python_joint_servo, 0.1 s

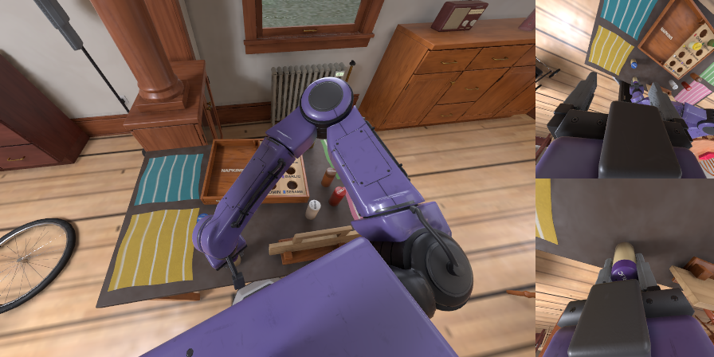R joints 108 9 64 126 -68 -71 117, 265 17 58, -1 0 -100, 26 -97 0, 39. L joints 144 -3 25 27 60 -163 89, 535 149 541, 0 0 -100, 0 -100 0, 94. Torso joints 734. Base. Head -25 55. Camera 116 -30 640, 52 -24 -82, -42 -91 0
right.servo_j([1.893, 0.156, 1.111, 2.200, -1.186, -1.241, 2.039])
right.gripper.move(0.039)
left.servo_j([2.512, -0.054, 0.434, 0.470, 1.045, -2.849, 1.556])
left.gripper.move(0.094)
torso.move(0.734)
base.move(0.000, 0.000, 0.000)
head.move(-0.437, 0.960)

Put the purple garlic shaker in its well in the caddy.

right.servo_j([1.902, 0.161, 1.120, 2.204, -1.173, -1.247, 2.038])
right.gripper.move(0.035)
left.servo_j([2.513, -0.054, 0.434, 0.471, 1.044, -2.847, 1.554])
head.move(-0.437, 0.959)
